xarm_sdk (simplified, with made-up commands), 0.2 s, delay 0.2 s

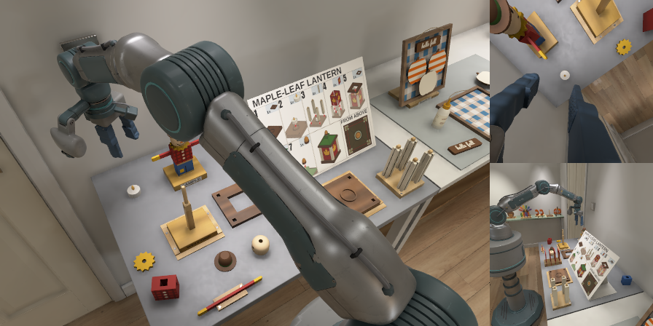R 750 108 209, 0 -1 -100, -47 88 -1, 54. Base. Camera 39 240 852, 54 -41 -73, -61 -79 -1
arm.set_servo_cartesian([750.4, 107.9, 209.0, -179.6, -0.3, -151.7])
arm.set_gripper_position(510)
base.move(0.0, 0.0, 0.0)

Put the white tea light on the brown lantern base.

arm.set_servo_cartesian([766.1, 120.1, 107.3, -179.7, 0.1, -150.2])
base.move(0.1, 0.2, 0.0)
